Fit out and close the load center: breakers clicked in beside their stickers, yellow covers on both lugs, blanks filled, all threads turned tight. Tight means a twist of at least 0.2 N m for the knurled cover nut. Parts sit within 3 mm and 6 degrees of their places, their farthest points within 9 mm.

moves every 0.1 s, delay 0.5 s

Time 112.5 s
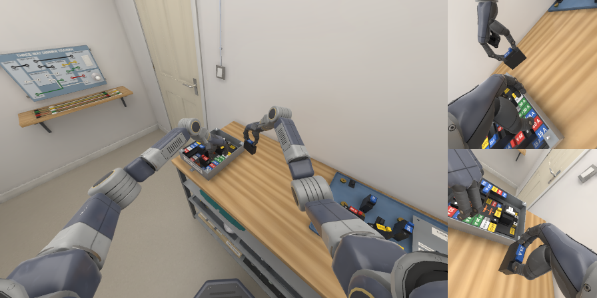C544 R537629396500600499446500584038t515521624i523574626m506574626r490543556l478542551e567601302 L495636376500600500415500447053t515487624i524420625m507419626r490459566l479461559e430591299 E497543

Rt502523494i499489498m499488497 B505512520
Rt502521495i499490498m499490497 B502505509
Rt502520495i499491498
hold
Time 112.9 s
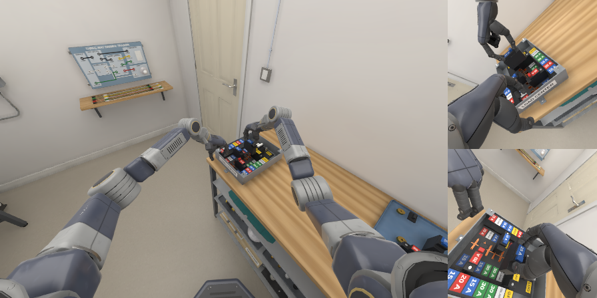C544 R538629396500600500446500584038t515521625i524574626m507574625r490543556l478542551e568601303 L496636376500600500415500447053t515487624i524420625m507419626r490459566l479461559e431592299 E497543

Rt502523494i499489498m500488497
Rt502529491i499485497m500485495
Rt503534488i498483496m500483494
Rm499483494
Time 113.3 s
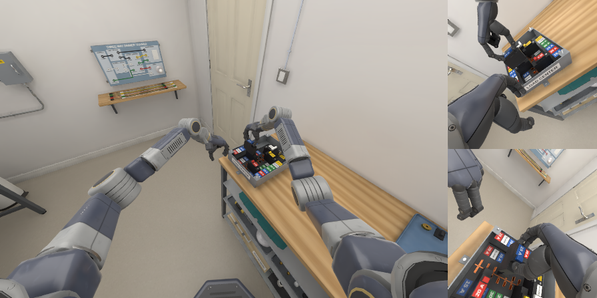C544 R538629396500600500446500584039t515521625i524574626m506575626r490543556l478542551e567601303 L496636376500600500415500447053t515487624i524420625m507419626r490459566l479461559e430592300 E497543

Rt503532489
Rt502531490
Rt502530491i499484497m499484495
Rt502528492i499486497m500486495
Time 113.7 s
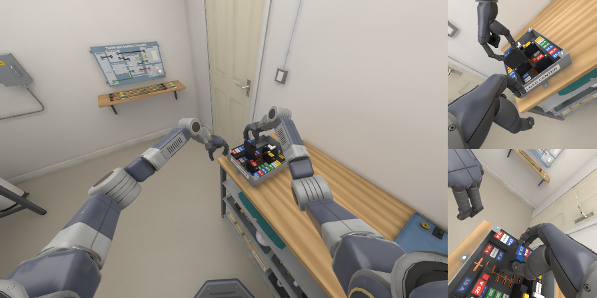C544 R537629397499600500446500584038t515521624i524574625m507574626r490543556l478542551e566601303 L495636376500600500415500447053t515487624i524420625m507419626r490459566l479461559e429591300 E497543

R497499500t502525493i499487498m500487496
R495498501t501522494i499489498m500488496
R496498501t501520495i499490498m499489497
Rt501519495m499490497
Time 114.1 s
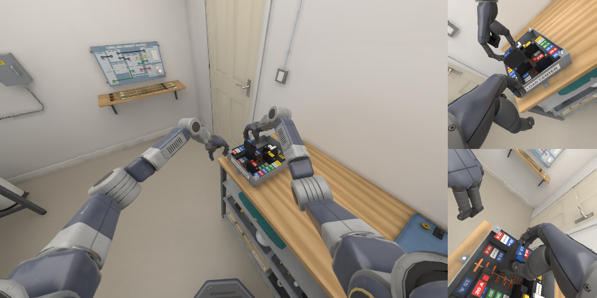C544 R537629397499600500446500584038t515521624i524574625m506574626r490543556l478542551e566601303 L495636376500600500415500447053t515487624i524420625m507419626r490459566l479461559e429591300 E497543

Rt501522495i499489498m500489497
Rt502527493i499487498m500486496
Rt503534489i498483496m500483494
Rt503535488
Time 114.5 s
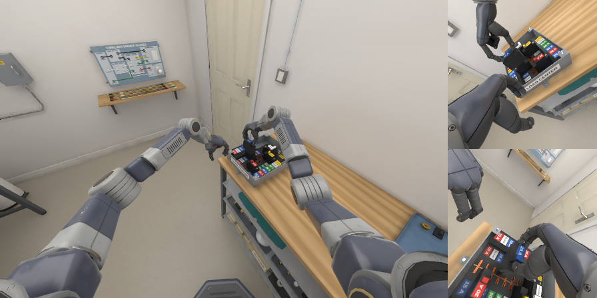C544 R536629397499600500446500584038t515521624i524575626m506574626r490543556l478542551e565600304 L495636376500600500415500447053t515487624i524420625m507419626r490459566l479461559e430591300 E497543

R499505498t503532490i498484497
R499515497501499500500t502531491i499485497m499484495
R499525497t502530491m499485495
R499530498501499500500t502527492i499487497m499487496
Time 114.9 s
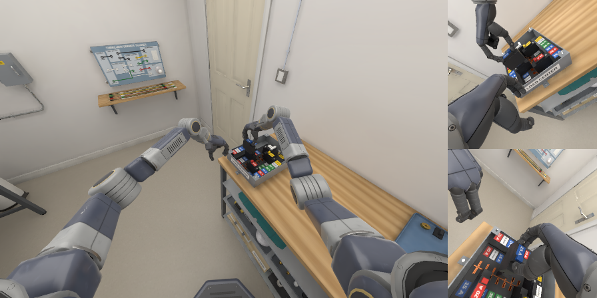C544 R536629397499600500446500584038t515521624i524574626m507574625r490543556l478542551e565600304 L495636376500600500415500447053t515487624i524420625m507419626r490459566l479461559e429591300 E497543

R500529499t502523494i499489498m499488497
R501522499t502520495i499491498m500490497
R501515499t502518496i499492498
R501512498t502517496m500491497
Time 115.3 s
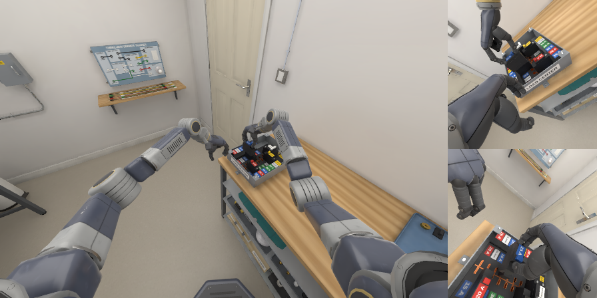C544 R536635397499600500445499583038t515521625i524574626m507574625r490543556l478542551e565603302 L495636376500600500415500447053t515487624i524420625m507419626r490459566l479461559e429591300 E497543

R500511498t502521495i499490498m499489497
R500512499t502529491i499486497m499485495
R500513499t503536487i498482496m499482494
R500513498501500499500t503538487i498481496m499481494
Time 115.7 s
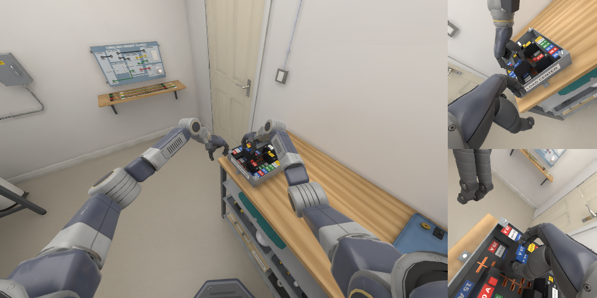C544 R536646397499600501444499583039t515521624i524575626m507575626r490543556l478542551e564606301 L495636376500600500415500447053t515487624i524420625m507419626r490459566l479461559e429591300 E497543

R500515497500500499500t504540484i498480495m499480493
Rt504540485i498479495
R500510498t504538486i498481495m500481493
R500501498t503535488i498482496m500482494
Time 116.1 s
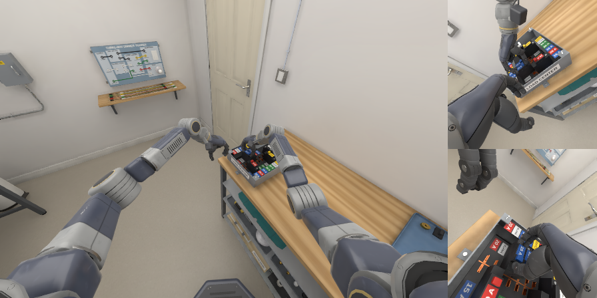C544 R536650398499600502444498583038t515521624i524574625m506574625r490543556l478542551e564606300 L495636376500600500415500447053t515487624i524420625m507419626r490459566l479461559e429592300 E497543

R500497498t503532490i498484496m500484495
Rt502529492i499486497m499486496
R500498497t502525493i499488498m499488497
Rt501523494i499489498m499489497
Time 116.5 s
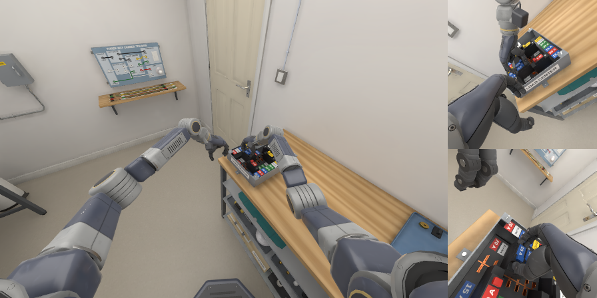C544 R536651399500600502445498583037t515521624i524574625m506574625r490543556l478542551e563606302 L495636377500600500415500447053t515487624i524420625m507419626r490459566l479461559e430592301 E497543

Rt501520495i499490498m500490497
Rt501510498i499495499m500494498 L497499494500498500500
Rt501500500i500499500m500499500 L493499486500495500500
Rt500499500i500501500m500501500 L486499476500491500500
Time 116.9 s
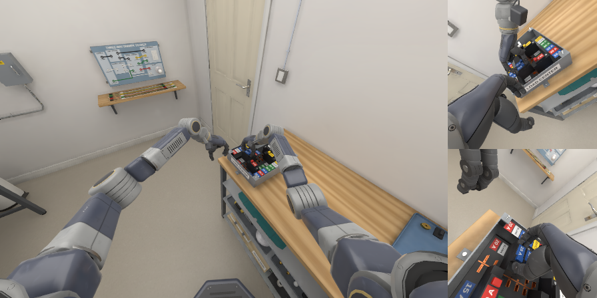C544 R536650397500600501444499583038t515521624i524574625m506574625r490543556l478542551e563607300 L495636376500600500415500447053t515487624i524420625m507419626r490459566l479461559e429591300 E497543

Rt500498500i500502500m500502500 L480500466500487500500
Rt500497500i500504500m500504500 L477499460500485500500
Rt500491500i500507500m500507500r500499502l500500501 L477499458500484500500e468516471
R500494499t500493500r500500504l501498505 L477499458500484500500e472515470
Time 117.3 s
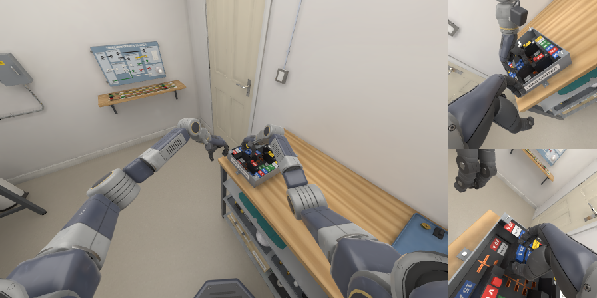C544 R536650397500600501444499583040t515520624i524575625m506575625r490543556l478542551e563607300 L494635374500600500417500444053t515487624i524420625m507419626r490459566l479461559e426593298 E497543

R500485499t500496500i500501500m500502500r500499505l501499503 L478500460499485500500e478515470
R496475499499502500500m500499500r500497505l501498505 L481500466499487500500e485513474
R489467499499506500500t500501500r500497504l501499504 L486500475499490500500
R477470499499512500500r500498503 L492500485499495501500
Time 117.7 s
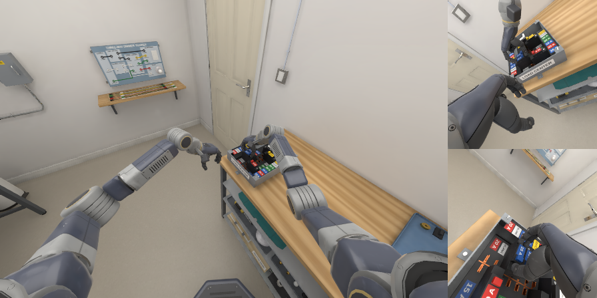C544 R536650397500600501444499583048t515516624i524579626m506579626r490543556l478542551e564607300 L485635358500600501431500427053t515487624i524420625m507419626r490459566l479461559e412600287 E497543

R464484499499519500500r500500502 L497500494500498501500
R456496499500523500500r500500502l500500501 L499500498
R455500499500524500500r500500502l500500501
R462500499501521500500
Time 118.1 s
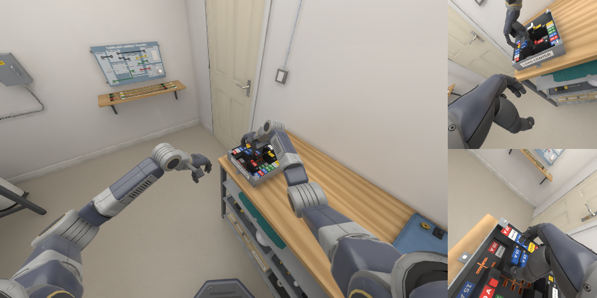C544 R534641398500600501448499585054t515512624i524581626m506581626r490540562l478539557e563605302 L477635344501600500447501415053t515487624i524420625m507419626r490459566l479461559e404607275 E497543

R473500499501515500500
R485500498500509501500
R495500499
hold
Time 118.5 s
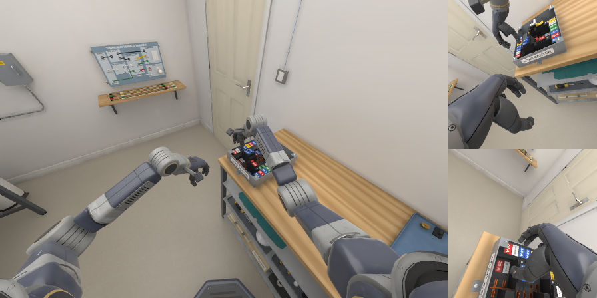C544 R517637397500600500477500597053t515513624i524581626m506581626r490540565l479539559e554604302 L476636342500600500449500414053t515487624i524420625m507419626r490459566l479461559e404607273 E497543

R501499499
hold
hold
hold
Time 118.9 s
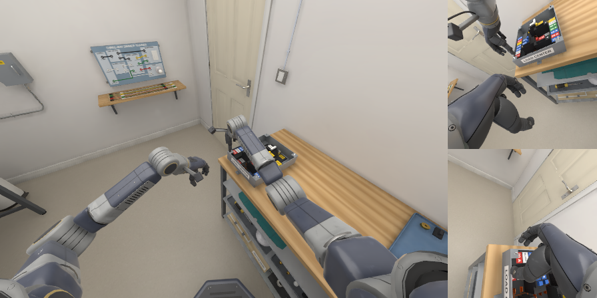C544 R509637398500600500492500600053t515513624i524581626m506581626r490540566l479539559e548602303 L476636342500600500448500414053t515487624i524420625m507419626r490459566l479461559e404607273 E497543

L502500499
hold
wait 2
B500499498
B500498493
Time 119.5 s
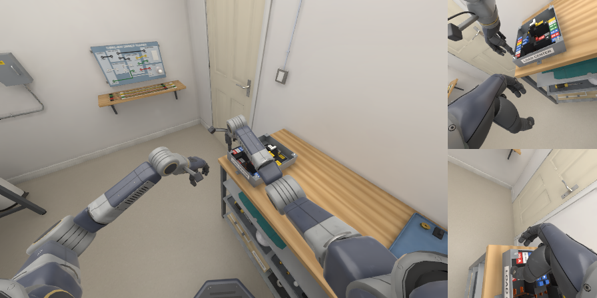C544 R509637398500600500492500600053t515513624i524581626m506581626r490540566l479539559e548602303 L476636343500600500448500414053t515487624i524420625m507419626r490459566l479461559e404607273 E497543

L501499499 B499496485
B499493476
B499490468
B498488461
